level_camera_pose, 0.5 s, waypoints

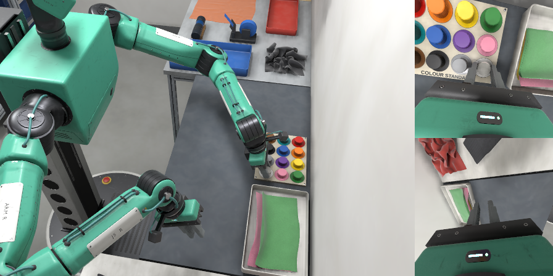R -35 940 493, 42 91 -7, -89 42 16, 20. L 198 1066 794, 34 94 -6, -18 0 -98, 31. Base. Camera 1092, 0 75 66, 100 0 0
R491735373542591493411542516020 L549767449534594494482500402031 B500500500

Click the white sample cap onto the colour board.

R492735373 L550766449534594494482500402025
